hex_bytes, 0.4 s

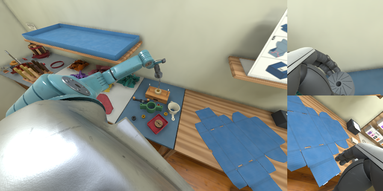R 531 544 -125, 0 100 0, 73 0 68, 96, tips 15 -12 123, 21 106 124, 4 106 125. L 108 433 576, 42 91 -1, -2 0 -100, 48, tips 15 -13 124, 24 -75 125, 6 -76 125. Base. Head 47 50. Camera 699, 0 77 64, 100 0 0

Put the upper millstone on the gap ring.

80080080080080080000080080080080080080080080080082982B9107EF7F683DA6C800800800800800800800800800800800800800800
